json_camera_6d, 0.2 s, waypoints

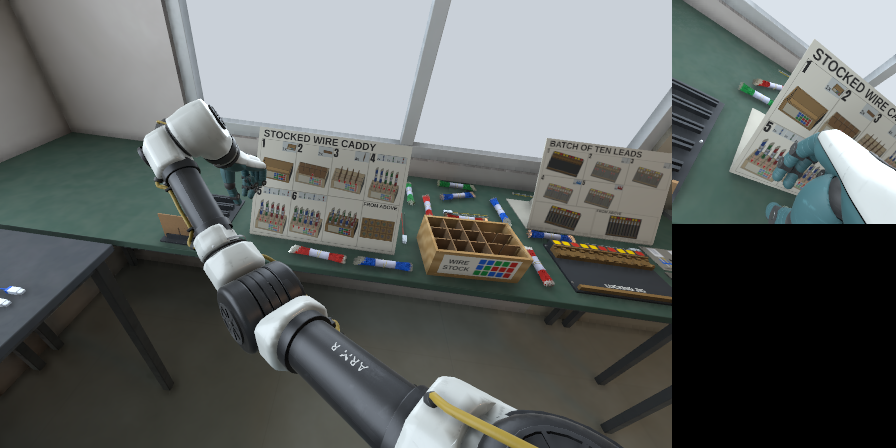R -218 -66 676, -8 79 61, 35 -55 76, 21, tips 15 29 124, 24 65 125, 6 65 125, -9 40 66, -21 39 59. Base. Head -40 32. Camera 1339, 9 -79 -61
{"arm": {"position": [-0.218, -0.066, 0.676], "rotation": [-0.934, -0.273, 0.229, 0.347, -0.548, 0.761], "gripper": 0.021, "thumb": [0.015, 0.029, 0.124], "index": [0.024, 0.065, 0.125], "middle": [0.006, 0.065, 0.125], "ring": [-0.009, 0.040, 0.066], "little": [-0.021, 0.039, 0.059]}, "base": [0.000, 0.000, 0.000], "head": [-0.700, 0.551]}

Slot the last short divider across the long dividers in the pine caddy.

{"arm": {"position": [-0.219, -0.066, 0.677], "rotation": [-0.934, -0.274, 0.229, 0.347, -0.549, 0.760], "gripper": 0.022, "thumb": [0.015, 0.029, 0.124], "index": [0.024, 0.066, 0.125], "middle": [0.006, 0.065, 0.125], "ring": [-0.009, 0.040, 0.066], "little": [-0.021, 0.039, 0.059]}, "base": [0.031, -0.029, 0.107], "head": [-0.698, 0.551]}
